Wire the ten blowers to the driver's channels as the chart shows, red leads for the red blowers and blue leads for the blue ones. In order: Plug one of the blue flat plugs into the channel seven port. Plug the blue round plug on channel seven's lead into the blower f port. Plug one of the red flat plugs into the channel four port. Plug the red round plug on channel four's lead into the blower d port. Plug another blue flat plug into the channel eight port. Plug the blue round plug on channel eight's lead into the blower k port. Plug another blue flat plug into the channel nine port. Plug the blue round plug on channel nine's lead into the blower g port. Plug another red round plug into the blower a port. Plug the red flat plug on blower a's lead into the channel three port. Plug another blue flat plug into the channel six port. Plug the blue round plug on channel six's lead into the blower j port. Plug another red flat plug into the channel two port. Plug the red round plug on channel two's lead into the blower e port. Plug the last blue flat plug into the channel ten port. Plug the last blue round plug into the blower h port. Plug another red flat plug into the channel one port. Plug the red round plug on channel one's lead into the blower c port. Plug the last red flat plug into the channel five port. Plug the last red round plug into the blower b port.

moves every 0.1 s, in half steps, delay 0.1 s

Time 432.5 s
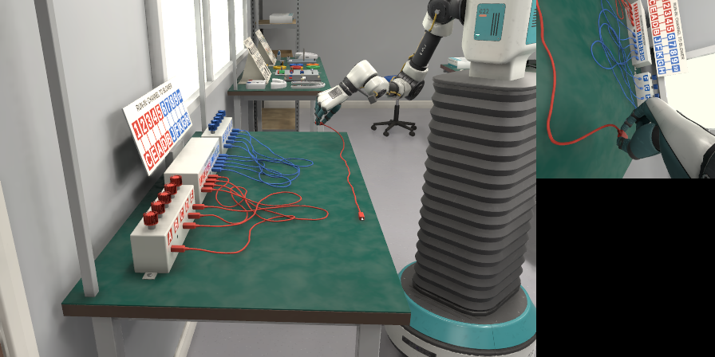C521 R549603668470585544417499444002t514536624i516561626m507545563r490542556l478542551e639579715

R461490441500462500500t504524490i504476490
R461492441500462500500
R462492442499462502500
R462490442499460502500
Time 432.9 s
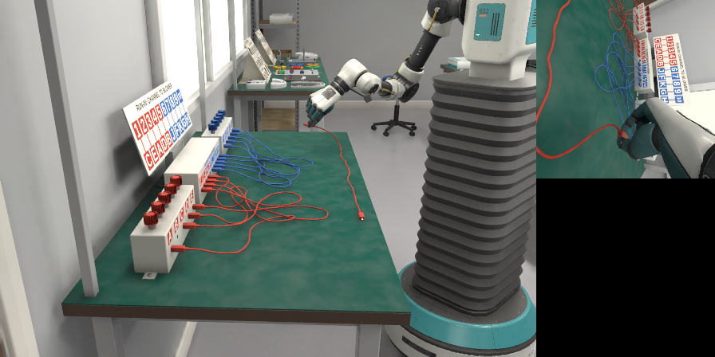C521 R540602656459585534436499424002t514536624i515561626m507545563r490542556l478542551e632580709

R461490444497460500500
R461490444497462500500
R461490444499462502500
R462490442499462502500
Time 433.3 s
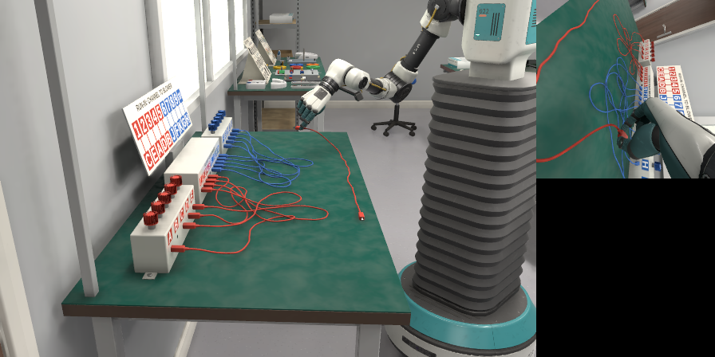C521 R531600643451585519460498408002t514536624i516561626m507545563r490542556l478542551e623579704

R462490445497462500500
R463490448498464499500
R468490455500468500500
R477492462499474502500
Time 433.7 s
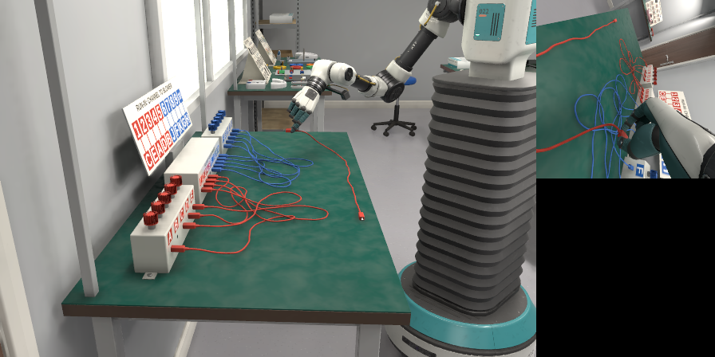C521 R522599631447585505486497401002t514536624i516561626m507545563r490542556l478542551e613576695

R486494476499482502500
R496494489t504521492i504478491r499501500
R501496498t503514495i502485495
R503496500t503511497i501488496
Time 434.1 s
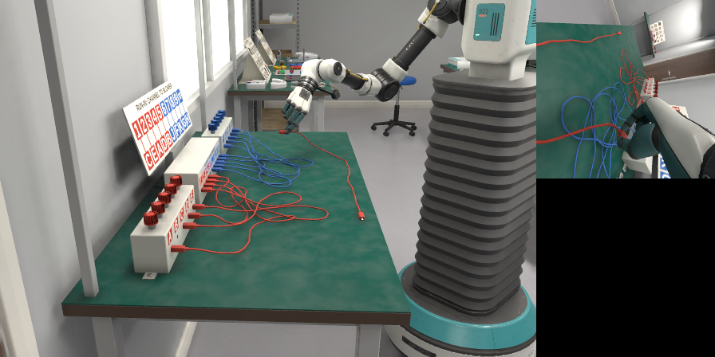C521 R518598625447584497500497400002t514536624i517561626m507545563r490543556l478542551e609574690

Ri499488496
hold
Rt502513496i501489496
R504496501
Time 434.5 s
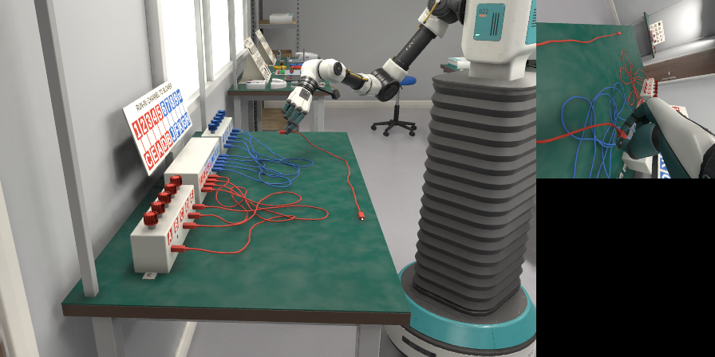C521 R518598625446584497500497400003t515535625i516561626m507545563r489543556l478542551e609574690

hold
hold
hold
B502501500
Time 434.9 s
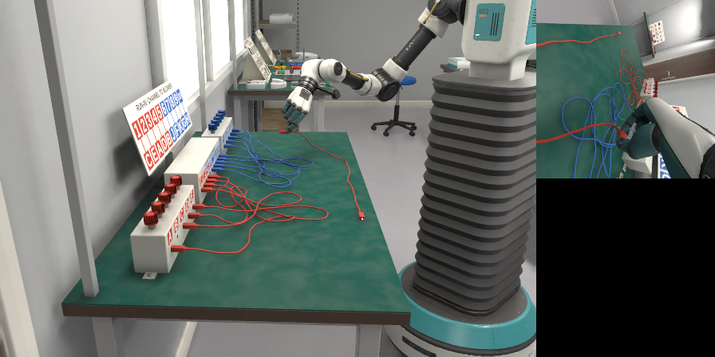C521 R519598625446584497500496400003t515535625i515561625m507545563r489543556l478542551e609574690

R503496500 B507502500
B515504500
B524507500
R497500495501500498500 B532510500
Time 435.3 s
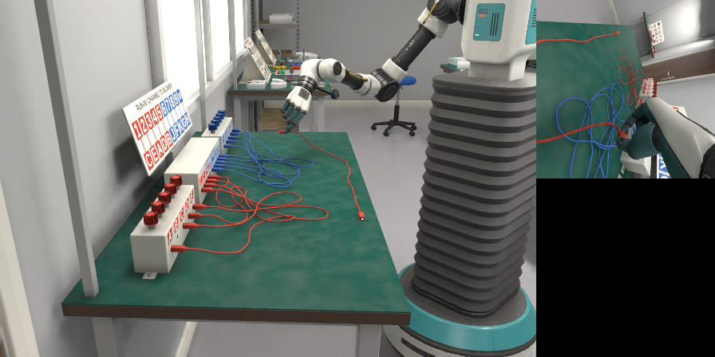C521 R517598623446584497500496400003t515535625i515561625m507545563r489543556l478542551e607574688

B537511500
B542513499
B545514499
B548514500
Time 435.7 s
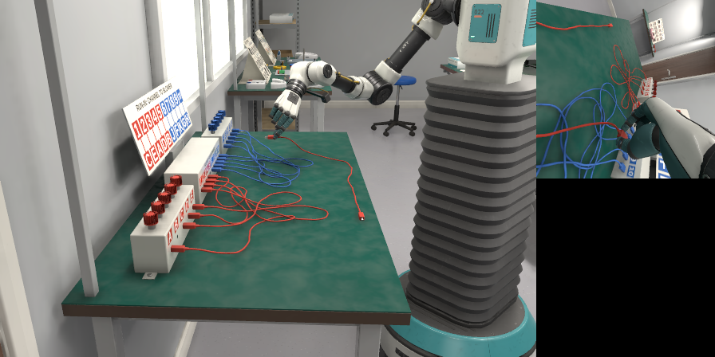C521 R507598608447585497500497400003t515535625i515561625m507545563r489543556l478542551e598574674

B548514500
B548514499
B545514499
B541513500
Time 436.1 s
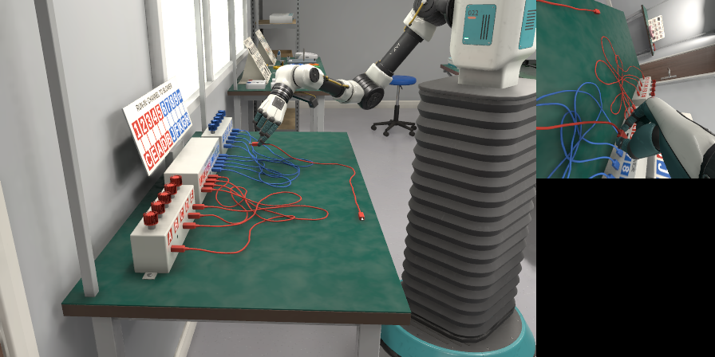C521 R495598590447585497500497400003t515535625i515561625m507545563r489543556l478542551e587574656

B536511500
B531509500
B523507500
B515505500
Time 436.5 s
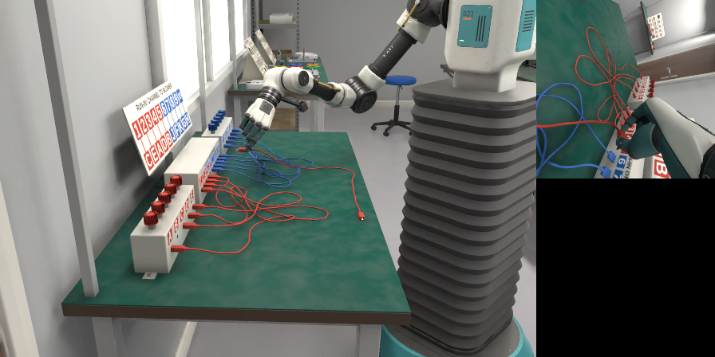C521 R487598576447585497500497400003t515535625i515561625m507545563r489543556l478542551e578574643

Rt501513496i502489497 B507502500
hold
hold
hold
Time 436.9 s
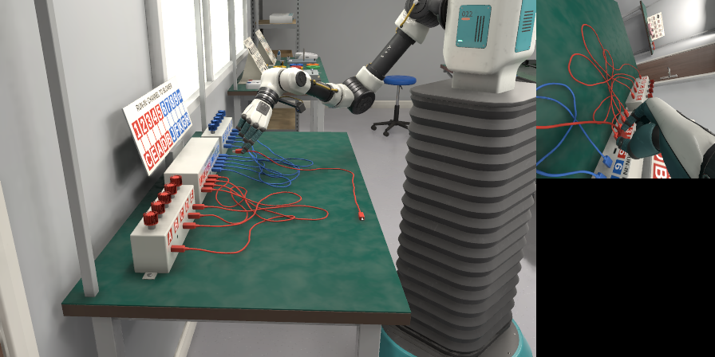C521 R485598574447585497500497400003t515536625i516562626m507545563r489543556l478542551e576574639

hold
hold
hold
hold
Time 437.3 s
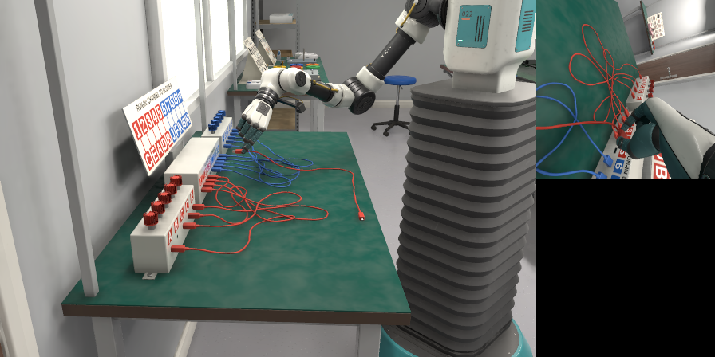C521 R485598574447585498500497400003t515536625i516562626m507545563r489543556l478542551e575574638

hold
R490508497502502501500
R475522492504506501500
R463536488504508501500
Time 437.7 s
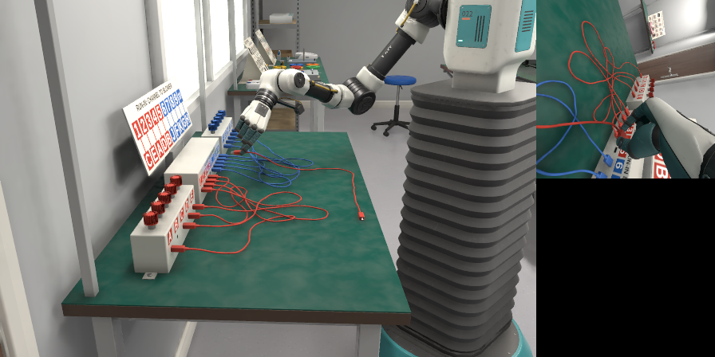C521 R483600574447585499499497400003t515536625i516562626m507545563r489543556l478542551e575574637

R456546490504508501500
R458548494t501514495i502486495
R466542497502502501500t501517494i502483494
R477528502t502519493i503481493
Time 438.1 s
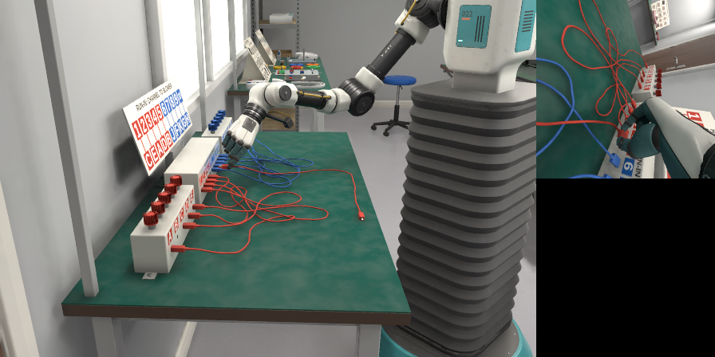C521 R474610572447585503494500400002t515536625i516561626m507545563r489543556l478542551e572573627

R487518503t503521492i504479492
R496506499t503519493i503482494
R501500498t502512496i501488496
hold
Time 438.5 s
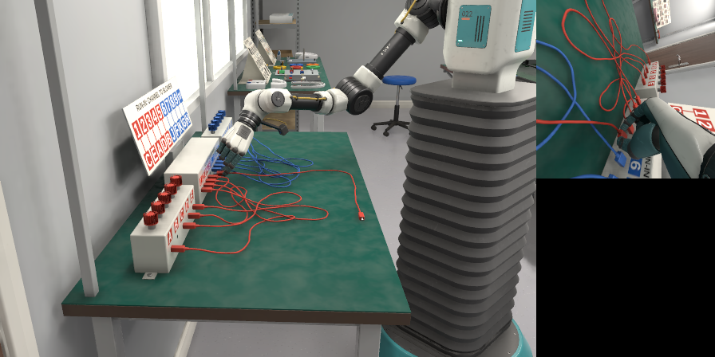C521 R471614572446584503494500400002t514536624i517561626m507545563r489543556l478542551e570571624

hold
R500496503495508503500
R497496503488512505500
R497496503489508504500
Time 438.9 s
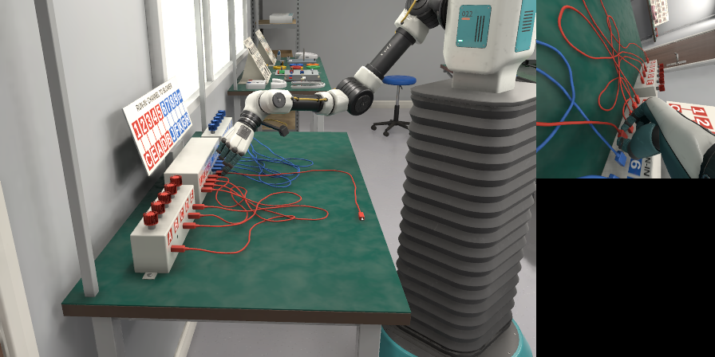C521 R471614573445584503490497400002t514536624i516561626m507545563r489543556l478542551e571572624

R494494501496504502500
R492496501
R490496499
R492494501503496500500
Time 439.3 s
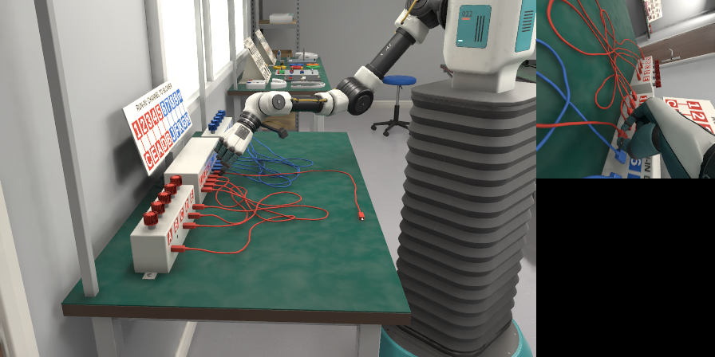C521 R469614573445583502488494401002t514536624i516561626m507545563r489543556l478542551e571572625

R493494502506494499500
Rt502514496i502486496
R496496502t501516495i502484495
Rt501518493i503481493
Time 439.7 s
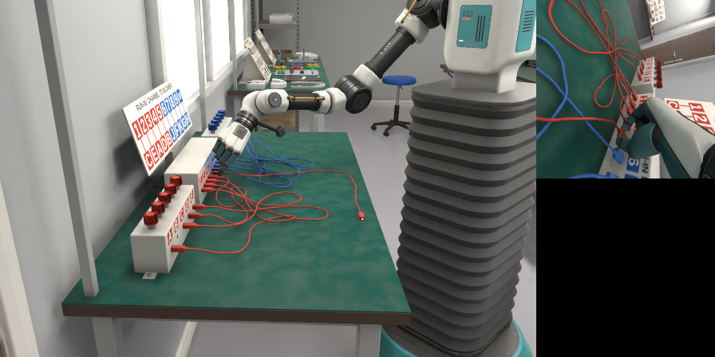C521 R468614573445584502490496401002t516536624i516562626m507545563r489543556l478542551e569570623

Rt500519493i503478492
R500496503t501522491i504475490
R506496502499504502500t500522491
R514498502496506502500
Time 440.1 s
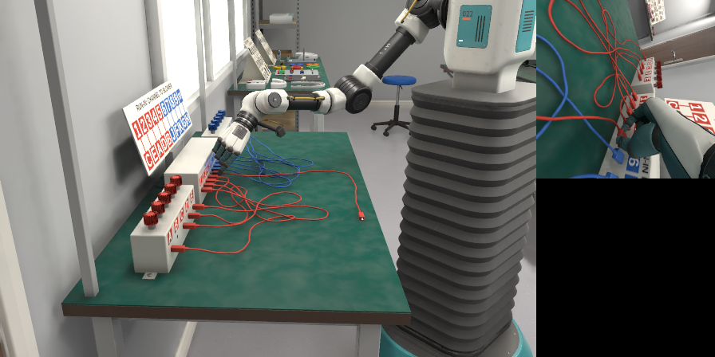C521 R468614573445584502490496401001t517537624i515562626m507545563r489543556l478542551e569570623

R514498499
R511496496t501515495i503482494
Rt501510497i502487496
hold
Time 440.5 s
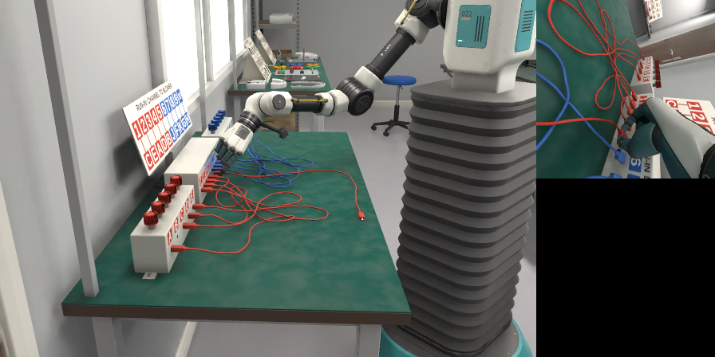C521 R470614573445583502488494401002t515537624i516562626m507545563r489543556l478542551e571572625

hold
R500496500
R498496499
R498496499
R498496499
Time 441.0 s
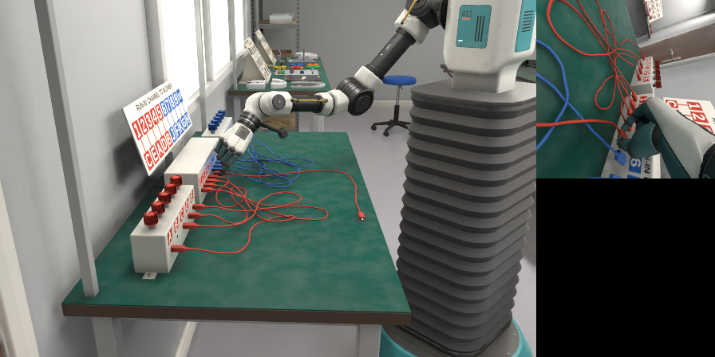C521 R469614572445583502488494401002t515536625i516562626m507545563r489543556l478542551e571572624

R497496500
R497496500
R496496502503498500500
R493494502506496499500
